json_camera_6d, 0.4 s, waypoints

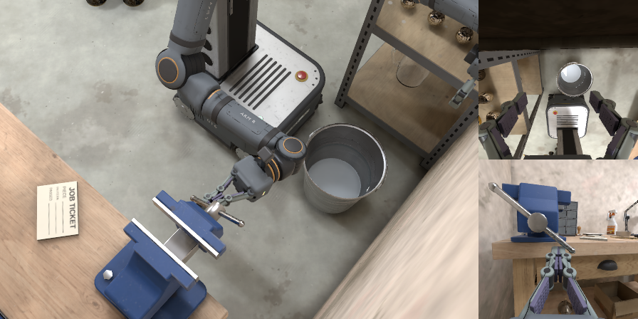R -66 91 970, -76 43 -49, -62 -72 31, 0. L 564 -172 1272, -2 40 91, -66 68 -31, 106. Camera 1795, 2 -41 -91
{"right": {"position": [-0.066, 0.091, 0.970], "rotation": [0.221, -0.538, -0.813, -0.617, -0.723, 0.311], "gripper": 0.000}, "left": {"position": [0.564, -0.172, 1.272], "rotation": [0.751, 0.609, -0.255, -0.660, 0.683, -0.315], "gripper": 0.106}}

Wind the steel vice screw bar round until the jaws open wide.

{"right": {"position": [-0.081, 0.070, 0.957], "rotation": [0.220, -0.539, -0.813, -0.615, -0.724, 0.314], "gripper": 0.000}, "left": {"position": [0.564, -0.173, 1.271], "rotation": [0.752, 0.607, -0.256, -0.659, 0.683, -0.315], "gripper": 0.106}}
